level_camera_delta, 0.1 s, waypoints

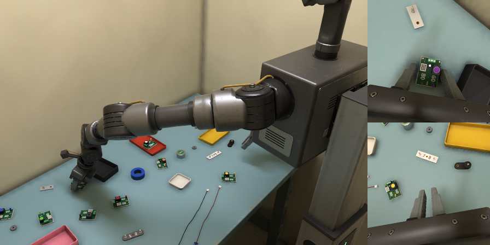R 262 862 1176, -48 87 14, 27 0 96, 13. L -412 939 1021, -40 91 13, 31 0 95, 54. Base. Camera 954, 0 54 84, 100 -1 0

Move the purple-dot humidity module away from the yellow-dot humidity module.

R500501500500499499500 L500501500500500500501 B500500500
